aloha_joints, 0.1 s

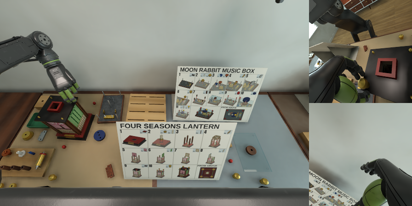R joints 116 49 -73 83 82 -98 32, 531 -290 571, -1 0 -100, 100 0 -1, 96, tips 15 -12 123, 21 106 124, 4 106 125, -13 107 122, -28 104 102. L joints 89 49 -104 58 122 -104 -135, 459 374 214, 0 0 -100, 81 58 0, 34, tips 15 -22 124, 24 -71 125, 6 -71 125, -10 -40 64, -22 -40 57. Torso joints 475. Base. Head 0 55. Camera 97 -1 683, 57 0 -82, 0 -100 0
[1.549, 0.856, -1.808, 1.019, 2.137, -1.813, -2.365, 0.36, 0.015, -0.022, 0.124, 0.024, -0.071, 0.125, 0.006, -0.071, 0.125, -0.010, -0.040, 0.064, -0.022, -0.040, 0.057, 2.020, 0.848, -1.271, 1.445, 1.424, -1.706, 0.566, 1.00, 0.015, -0.012, 0.123, 0.021, 0.106, 0.124, 0.004, 0.106, 0.125, -0.013, 0.107, 0.122, -0.028, 0.104, 0.102, 0.475, 0.000, 0.000, 0.000, 0.001, 0.960]

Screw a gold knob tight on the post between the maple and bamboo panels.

[1.550, 0.962, -1.802, 1.086, 2.255, -1.651, -2.074, 0.36, 0.016, -0.022, 0.124, 0.024, -0.072, 0.125, 0.006, -0.072, 0.125, -0.010, -0.040, 0.065, -0.022, -0.040, 0.058, 2.021, 0.848, -1.271, 1.444, 1.424, -1.706, 0.566, 1.00, 0.015, -0.012, 0.123, 0.021, 0.106, 0.124, 0.004, 0.106, 0.125, -0.013, 0.107, 0.122, -0.028, 0.104, 0.102, 0.475, 0.000, 0.000, 0.000, -0.002, 0.958]
